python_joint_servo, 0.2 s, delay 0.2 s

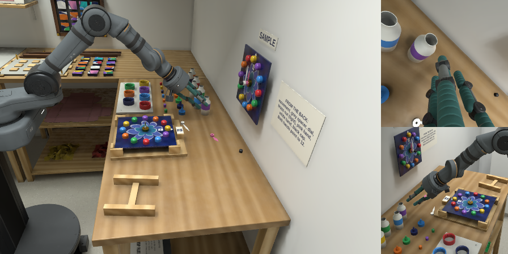R joints -20 12 37 98 45 -3 -124, 811 134 75, 73 7 -68, 68 -7 73, 33. Torso joints 644. Camera 551 -884 591, 18 83 -52, 98 -17 6
arm.servo_j([-0.353, 0.205, 0.654, 1.703, 0.784, -0.060, -2.156])
arm.gripper.move(0.033)
torso.move(0.644)

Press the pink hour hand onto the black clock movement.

arm.servo_j([-0.166, 0.106, 0.818, 1.278, 0.306, 0.468, -1.677])
